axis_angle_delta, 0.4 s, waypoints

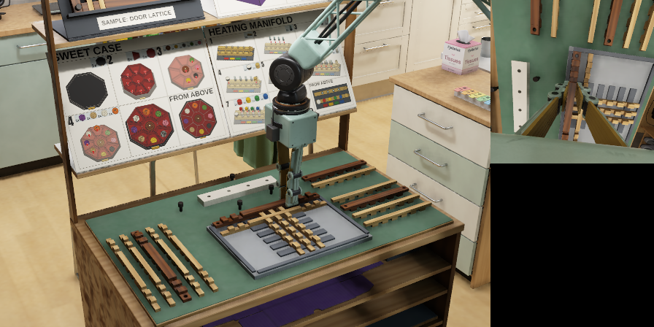R 703 440 59, 0 0 -100, -100 0 0, 19. Base. Camera -620 1306 950, 78 -43 -45, -49 -87 0

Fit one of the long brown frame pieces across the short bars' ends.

position: 0.0 0.0 -0.8; rotation: 0.24 -0.82 -0.52 0.2; gripper: 0.0
base: 0.0 0.0 0.0
